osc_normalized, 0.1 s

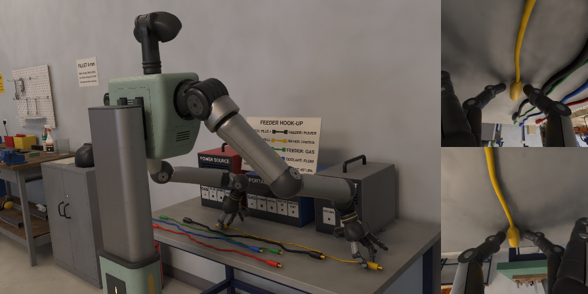R 484 -558 21, -1 -42 -91, 100 -3 1, 29, tips 0 -24 145, 23 101 131, 0 23 147, -23 101 131. L 489 130 19, -5 44 -90, -100 -10 1, 30, tips 0 25 145, 23 -103 129, 0 -23 146, -23 -103 129. Base. Camera -848 -1181 680, 71 69 -16, 69 -72 -7

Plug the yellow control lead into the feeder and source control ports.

[-0.006, -0.001, -0.010, 0.000, 0.000, 0.000, 0.56, 0.000, 0.008, -0.001, 0.000, 0.000, 0.000, 0.000, -0.017, -0.001, 0.000, 0.000, 0.000, -0.007, 0.000, -0.005, 0.000, 0.000, 0.000, 0.56, 0.000, -0.014, 0.004, 0.000, 0.000, 0.000, 0.000, 0.009, -0.001, 0.000, 0.000, 0.000, 0.000, 0.000, 0.000]
